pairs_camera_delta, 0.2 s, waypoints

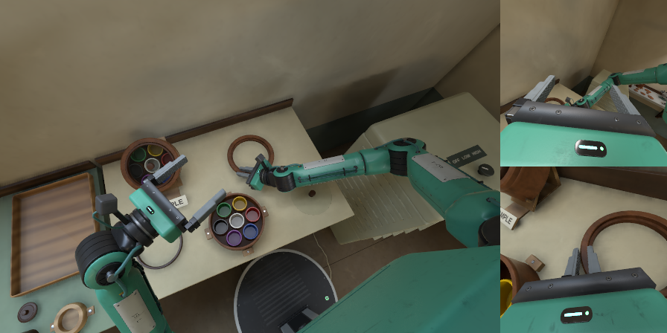R -36 21 916, -75 -10 65, 44 -81 38, 15. L -102 23 456, 68 -63 38, 73 56 -38, 110. Camera 871, 3 -41 -91

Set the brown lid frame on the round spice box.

R: position x=+0 y=-8 z=-27 rotation rx=+0.2 ry=+0.0 rz=+0.0 grip=-15 | L: position x=+0 y=+0 z=+0 rotation rx=+0.1 ry=+0.0 rz=+0.0
